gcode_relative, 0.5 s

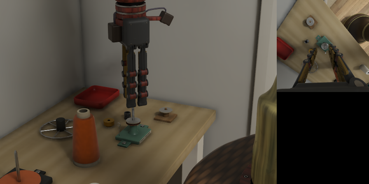R 538 -272 104, 1 -1 -100, -87 49 -1, 42. Base. Camera -81 457 496, 59 -71 -38, -77 -63 -1

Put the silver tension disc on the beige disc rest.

G91 G1 X-3.3 Y3.5 Z-41.7
